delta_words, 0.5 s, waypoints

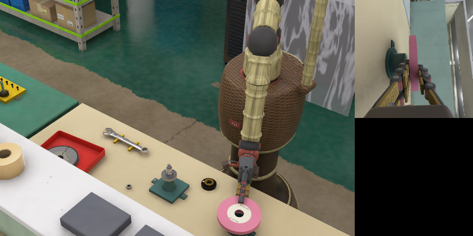R 225 1364 1260, -21 6 -98, -1 -100 -6, 16. Camera 1431, 0 62 79, 100 0 0

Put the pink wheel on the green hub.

R left 45 up 59 away 35 tipnear 2 cw 4 tipleft 1 close 15
